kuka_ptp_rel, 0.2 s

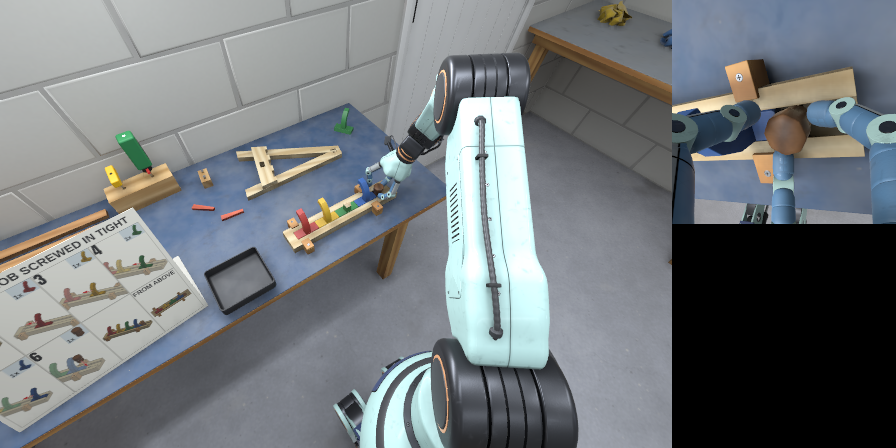R joints 35 53 82 40 44 68, 518 -274 51, 26 28 -92, -64 -67 -38, 41, tips 0 -28 146, 24 14 145, -25 14 146. Torso joints 280. Base. Camera 34 172 760, 50 -30 -82, -51 -86 0

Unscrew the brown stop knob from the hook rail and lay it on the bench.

PTP_REL {A1 -2.23, A2 -3.65, A3 8.33, A4 3.94, A5 -13.44, A6 19.22}
GRIP(43.0)
SET_thumb({thumb_x 0.0, thumb_y -1.2, thumb_z 0.0})
SET_index({index_x 0.6, index_y 1.0, index_z 0.6})
SET_middle({middle_x -1.3, middle_y 0.5, middle_z 0.1})
